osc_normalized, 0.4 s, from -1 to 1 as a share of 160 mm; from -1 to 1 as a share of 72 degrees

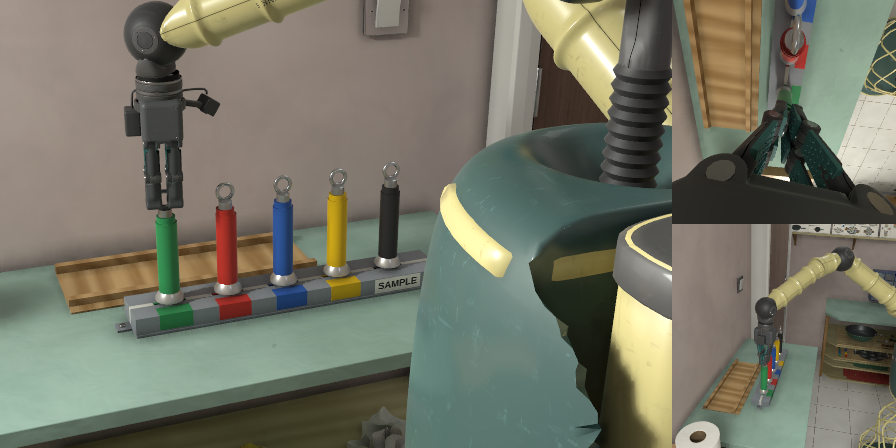R 774 208 202, 0 0 -100, -99 17 0, 5. Base. Camera -543 506 709, 85 -37 -38, -39 -92 2

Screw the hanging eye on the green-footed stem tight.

[0.005, 0.000, 0.000, -0.001, 0.000, -0.006, 0.34, 0.000, 0.000, 0.000]
